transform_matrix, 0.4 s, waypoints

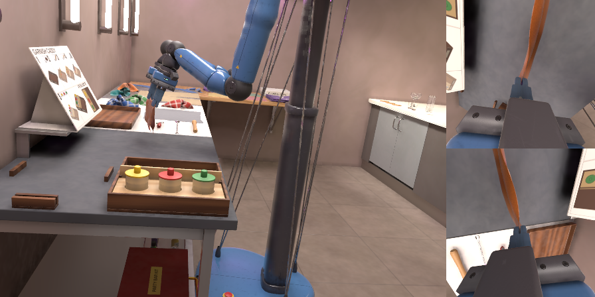R 524 -133 1032, 29 10 -95, 90 32 31, 2. L 462 44 1032, 29 11 -95, -90 -32 -31, 2. Base. Camera 124 1554 1286, 3 -97 -26, -99 -6 10
right matrix: -0.338 0.895 0.290 0.524 0.941 0.322 0.104 -0.133 0.000 0.308 -0.951 1.032; gripper: 0.002
left matrix: 0.336 -0.895 0.292 0.462 -0.942 -0.319 0.108 0.044 -0.003 -0.311 -0.950 1.032; gripper: 0.002
base: 0.000 0.000 0.000

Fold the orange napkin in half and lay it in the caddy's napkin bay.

right matrix: -0.339 0.895 0.290 0.524 0.941 0.322 0.104 -0.133 -0.001 0.309 -0.951 1.032; gripper: 0.003
left matrix: 0.337 -0.895 0.292 0.462 -0.942 -0.319 0.108 0.043 -0.003 -0.311 -0.950 1.032; gripper: 0.003
base: 0.000 0.003 0.056
